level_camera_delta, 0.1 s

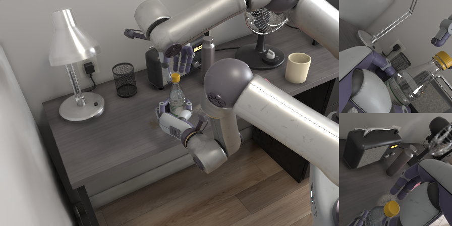R -22 533 822, -2 100 -1, 46 1 89, 44, tips 16 22 137, 25 82 138, 5 82 138, -15 82 134. L -20 647 820, 16 6 99, 99 0 -16, 42, tips 18 -18 137, 25 -76 138, 5 -76 138, -14 -77 133. Camera 745, -4 64 77, 100 7 0

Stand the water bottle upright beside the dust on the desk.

R497483500499486503501t500500500i500500500m500500500r500500500 L500500500500500500485t500480497i500511497m500508498r499503499
